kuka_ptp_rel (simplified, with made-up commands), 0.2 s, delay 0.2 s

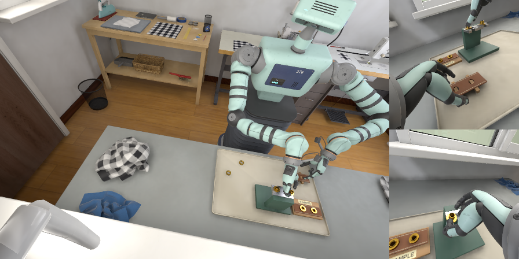R joints 55 8 -38 84 26 -98 134, 613 28 889, 37 45 -81, 77 -64 0, 19, tips 13 18 90, 14 61 91, 5 37 62. L joints 39 66 -57 121 41 -47 101, 454 156 815, 0 -50 -86, -100 0 0, 37, tips 12 -5 105, 13 -73 106, 5 -37 63. Torso joints 227. Base. Camera 947 -378 1558, -65 -4 -76, -16 98 9

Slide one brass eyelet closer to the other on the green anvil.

R: PTP_REL {A1 -0.14, A2 -0.04, A3 -0.29, A4 -0.46, A5 -0.43, A6 0.69, A7 0.03}
R: GRIP(11.5)
R: SET_thumb({thumb_x 0.0, thumb_y 2.0, thumb_z 0.0})
R: SET_index({index_x 0.0, index_y -3.0, index_z 0.0})
L: GRIP(36.8)
